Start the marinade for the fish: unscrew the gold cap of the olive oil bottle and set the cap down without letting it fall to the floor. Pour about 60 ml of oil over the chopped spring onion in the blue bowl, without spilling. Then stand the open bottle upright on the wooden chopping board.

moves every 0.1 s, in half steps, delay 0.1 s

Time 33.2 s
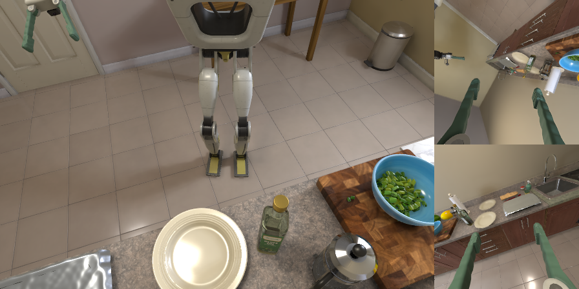C554 R373608419521545413402511483124e352544557 L601587445427541446567532433124e643589561

hold
L495506488504496504500
L489514473513490509500
R504504496500500496500 L479524450522482516500
R511510489501500488500 L470536425531472523500
R518518478502502480500 L460546410537464530500
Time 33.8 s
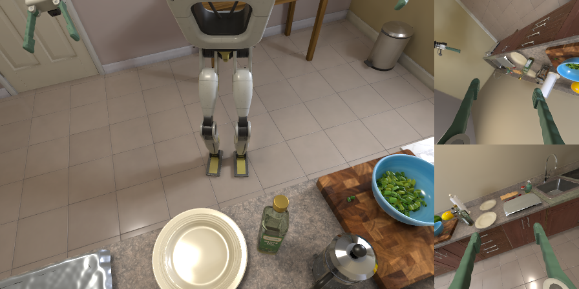C554 R374609418522544413402514483124e351545557 L598591437428542444570546445124e646590556

R525524469503502470500 L453552400542460536500
R530528463502502462500 L449558399542458538500
R534532460504502459500 L447560401541456540500e535504410
R538534458505504457500 L447562405541454540500e534506404
R542532457507506457500 L448564407539454542500
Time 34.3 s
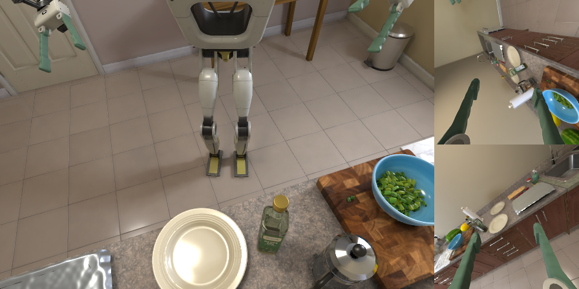C554 R381616409533538414412545486124e340554546 L585607410437542435558581496124e656591535

R544534457510506459500 L446568409535454544500
R546534457512506461500 L444570411533454547500
R548534457516506460500 L442572414533452547500
R550530458518508460500 L441572416531452549500
R554530460520508462500 L441572418529454549500
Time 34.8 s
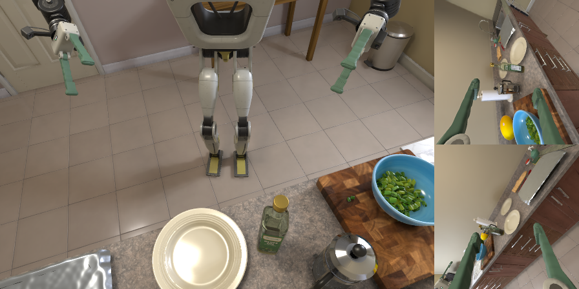C554 R394625397542534416436577498124e328572528 L570625385449541424511590541124e662593503

R556530460522510465500 L441574418528454551500
R558526462523512467500 L439574420524454554500
R560524463525512467500 L437576420524454554500e450558371
R563520467527512467500 L437574420522454554500e441564378
R563518469527514469500 L435572419518454556500e427574387
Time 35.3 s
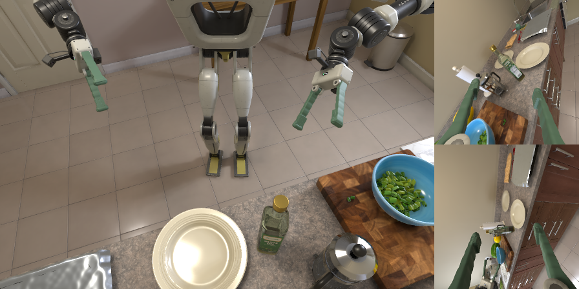C554 R411633387546537419465591522124e324600508 L553645363463539415449568553124e654605467

R565516471527516471500 L435572419516456557500
R568512475529518473500 L437568418514458557500
R570508478529518473500 L439564420512460557500
R570506480529520473500 L444558426510462553500
R567504485528520477500 L455544440507470544500e419560458
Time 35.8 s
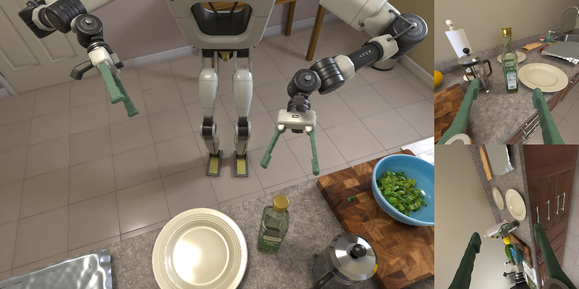C554 R429636379544546423497587550124e332621480 L535664341478536409407521530124e632627441

R561500487526520479500 L469528457503480530500e443536472
R549498493522518484500 L483516474502488518500
R538500496517512488500 L493510489501494508500
R522500498509506493500 L498502496
hold
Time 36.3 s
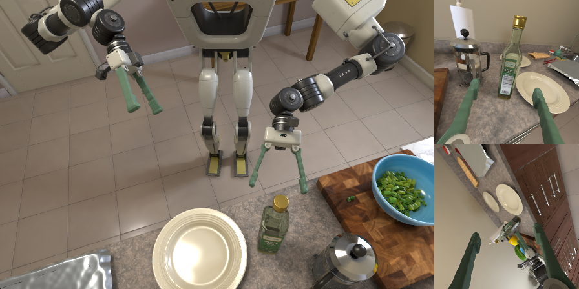C554 R443636377541554426518574564124e346621456 L529670332484534407401500517124e618638434

L498500500500500500500
hold
L500500500500500500496
L499502490
L495504476500500500489
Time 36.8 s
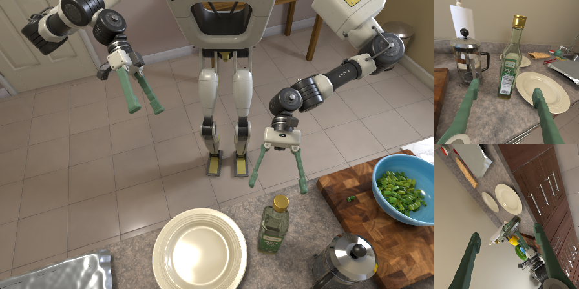C554 R443636377541554427519574565124e347621454 L529670332484534407401500517123e618638434

L492510459
L488514441500500500491
L484516429e457502474
L484518425500500500494e451498471
L485516433e453500475
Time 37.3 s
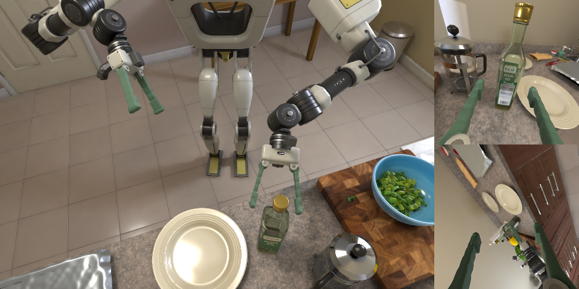C554 R443636377541554427519574565124e347621454 L526673317484534407401500517102e610639430

R500500500 L488512447500500500497e462502480
L492508461e470500485
L495506470e475500489
L496502480e485498494
hold
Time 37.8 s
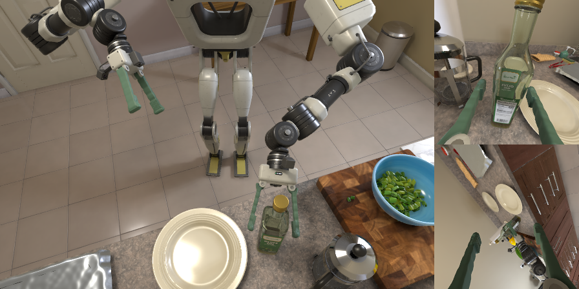C554 R443636377541554427519574565124e347621454 L524676305485534407401500517097e600639424

hold
L502500500500500500460
L502500500500500500460
L500500500500500500460
L500500500500500500460
L500500500500500500460
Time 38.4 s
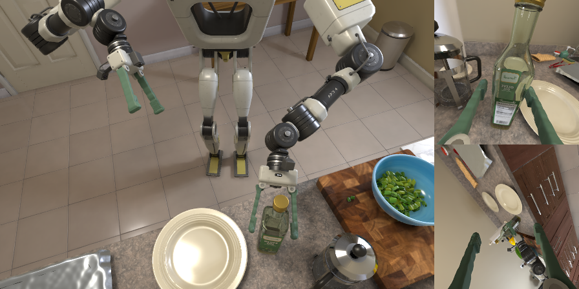C554 R443636377541554427519574565124e347621454 L524676305484534407401500517084e599639424

L500500500500500500460
L500500500500500500460
L500500500500500500490
L500500500500500500490
L500500500500500500490
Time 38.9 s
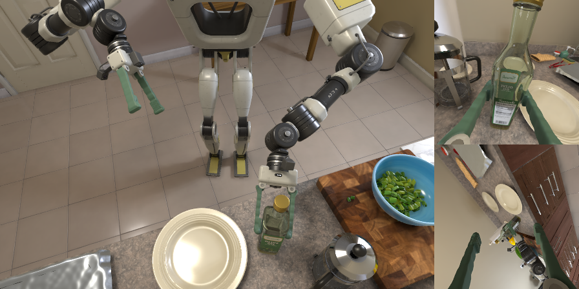C554 R443636377541554427519574565124e347621454 L523676305484534407401500517060e599639424

hold
hold
hold
hold
R510500499504504496491e505484489 L500484500
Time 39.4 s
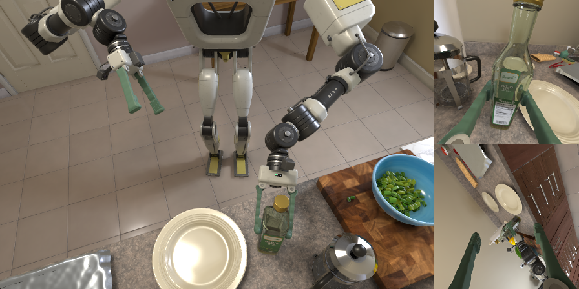C554 R443636377541554427519574565124e347621454 L523676305484534407401500517060e599639424

R522498498509508493473e515472470 L498466504498500500500
R534494496515512488500e529460455 L496446515494504497500
R546494497519516486475e538448444 L491448529489510491500
R552494498520520484500e546434439 L487466544482514486500
R556494498520522484500e552424438 L486490554478518482500
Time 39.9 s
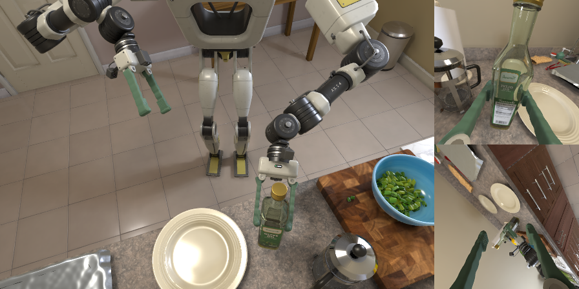C554 R450635376540558429531565570087e353613445 L522668308482531407402505520060e603636424

R556492498522522482500e554418446 L484502560476518482500
R556490498522522482495e555416454 L482500558476518482500
R556490500522522482500e558416462 L480502558476516480500
R557490502522524482500e561416467 L482502558474516481500
R557488502520524484500e561420471 L484502558474514481500
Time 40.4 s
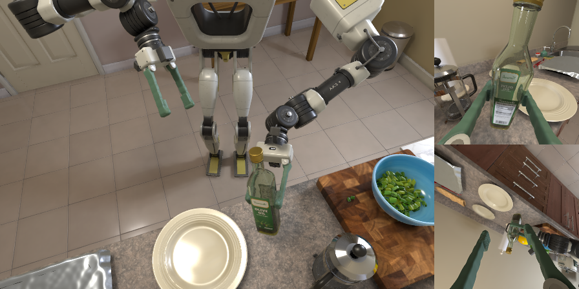C554 R466634375535566433555543572082e367591432 L518667323471515406410528532060e610636428

R556490500520524484496e562426477 L484502558474512483500
R558490500520524482500e561424485 L482502554476512484500
R559488502520524482497e561428489 L485502548478510484500
R557490502518524482500e564432493 L490500537483506488500
R556490500518524482500e562452493 L493500527487504493500
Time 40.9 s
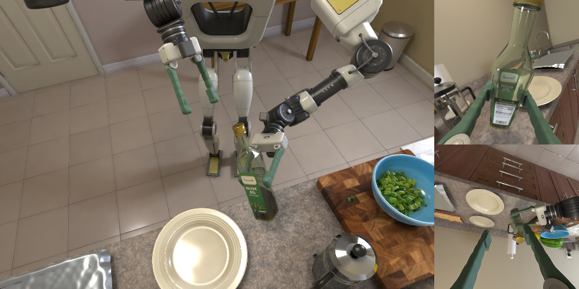C554 R482631375532573439576519562075e385570426 L513668338461499408420550533060e610640431

R556490500516522482500e557476490 L495496513
R550492501514520482497e551490488 L498498502498500498500
R538494500511516487500
R526494499507512491500
R512498501504506496500
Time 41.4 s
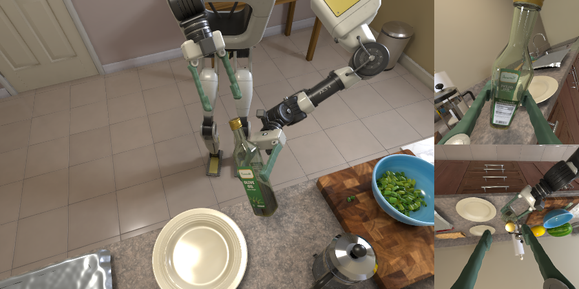C554 R496628375531576443589498546072e400562424 L512668342459495409423555532060e610642431

hold
R500500502
hold
R502502500500500500495
R507512491
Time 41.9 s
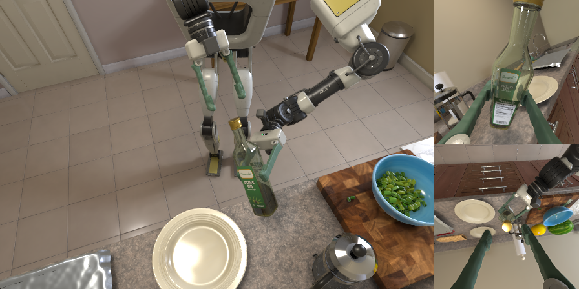C554 R497628375531577444590496544072e402562424 L512668342459495409423555532060e610642431

R514524480500500500489
R519536472
R519542468500500498496
R517538474
R510526481
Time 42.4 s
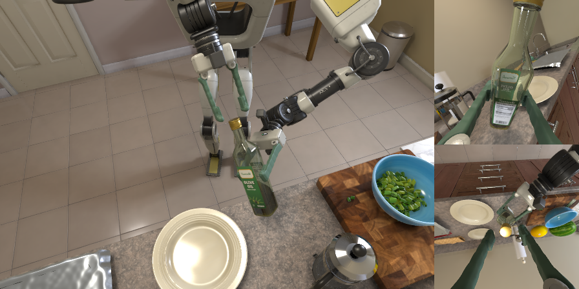C554 R501636369531577444590495544056e406568421 L512668342459495409423555532060e610642431

R505512491
L500498502
hold
R500498502500500500460
R500498502500500500460
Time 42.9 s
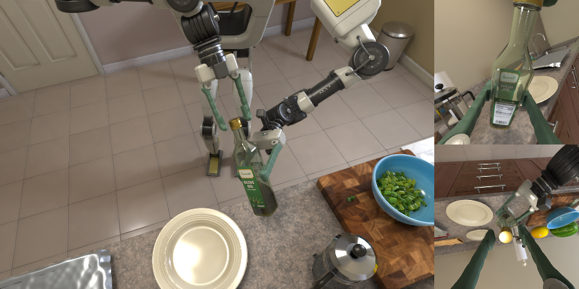C554 R503639367532577444590495544056e407571420 L512668342459495409423555532060e610642431

R500500500500500500460
R500500500
R500500500500500500460
R502498502500498500468
hold
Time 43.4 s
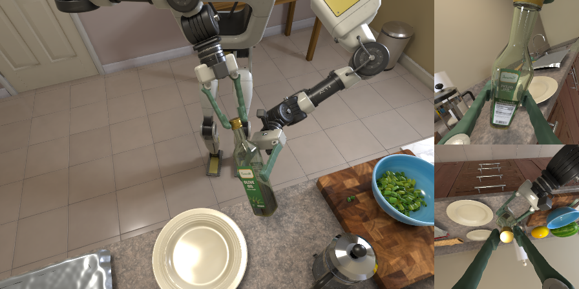C554 R503639367531577444590495544032e407571420 L512668342459495409422555532060e610642431

hold
R500500502498498502500
R500498502493486511500
R500498502488470521500e496482504
R500498502480450534500 L498498500500500498500
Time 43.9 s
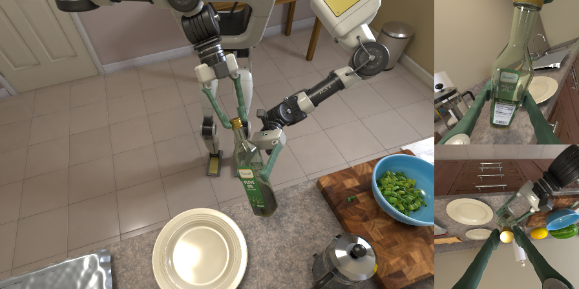C554 R503639367531577444588499548031e407571420 L512668342459495409422554532060e610642431

R500498504473436547500e505464510 L498498500
R502498502470428554500e510452515
R502498502470422556500 Le500502500
R500498502470422556500e505464513
R500504504468422556500
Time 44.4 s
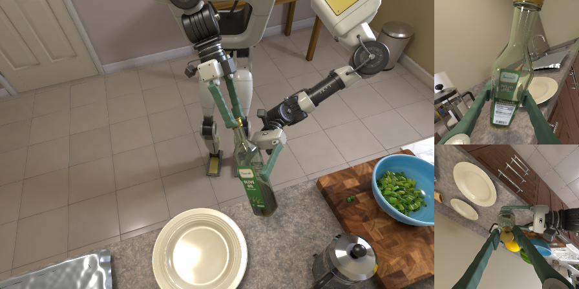C554 R503639366531577444536545582031e409561423 L512668342459494409422554532060e610642432

R502492502466420556500
R500500502468420558500e512464515
R500500502468422558500
R500498502468422558500
R500500502468422558500
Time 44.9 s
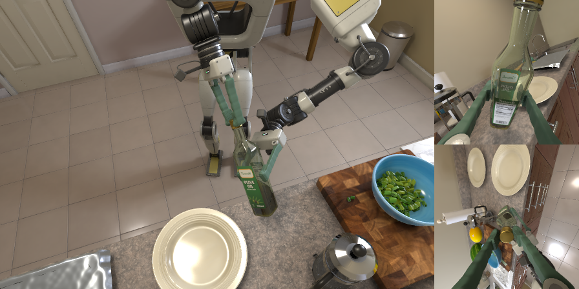C554 R502639367531577444448563557031e412552427 L512668342459494409423555532060e610642432

R500498502468420556500e516466518
R500498502468420556500
R502498502468422556500
R502498502468422556500e520472518
R500500502468420556500
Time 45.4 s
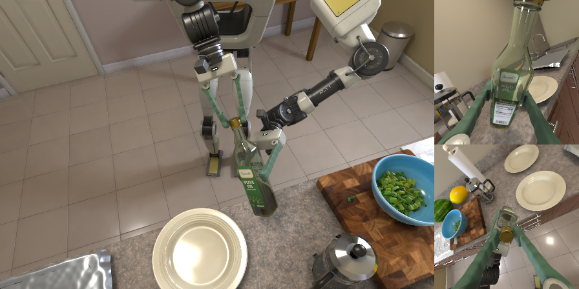C554 R502639367531577444405526483031e416543432 L512668342459495409423555532060e610642432

R500500502468420556500e520470522
R500498502468420556500
R500498502470422556500
R502500502473428551500e522476520
R500500502475434547500e515484512
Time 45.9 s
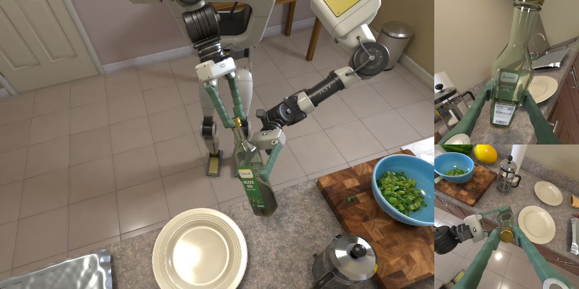C554 R502639367531577444445466424031e423535438 L512668342459495409423555532060e610643431

R500500502475436545500e503494506
R500500500477436545500e494502499
R500502500477436545500e487506493
R500498500475436545500e492502497
R500502502475436547500e500500500
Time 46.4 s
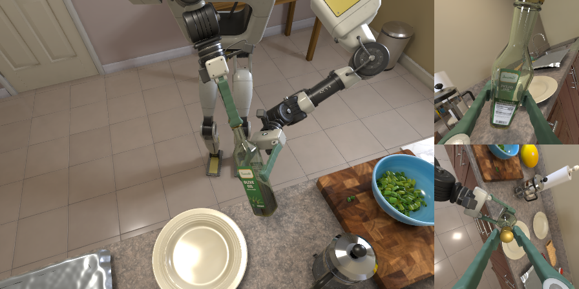C554 R503639367531576444517437424031e425533439 L512668342459495409423555532060e610642432

R500500502477440545500e498500500
R500498500480448538500e489506493
R500500500487464526500e485512490
R500500500493482511500
hold
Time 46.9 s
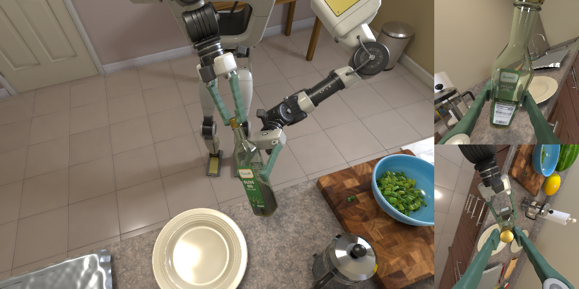C554 R503639367532577444570441459031e423534438 L512668342459495409423555532060e610642432

hold
hold
hold
R498500500500500500519
hold
